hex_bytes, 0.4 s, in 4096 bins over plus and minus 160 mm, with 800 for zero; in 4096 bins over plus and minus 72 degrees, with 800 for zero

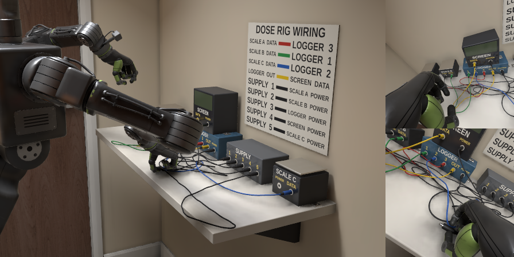R -97 507 1368, -7 98 21, 85 -5 52, 4, tips 18 33 106, 18 61 107, 7 44 74, -10 40 66, -21 39 60. L -227 239 1523, 22 97 -6, -55 7 -83, 10, tips 17 -29 106, 17 -65 108, 6 -43 74, -10 -40 66, -21 -39 59. Base. Camera 504, 0 25 97, 100 -1 0

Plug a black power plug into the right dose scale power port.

7FC8077E6800800800FFF80183D80280D7BA801800800800800800800800800800800800800800800800E4C800800800800800800800800800800800800800800800800800800
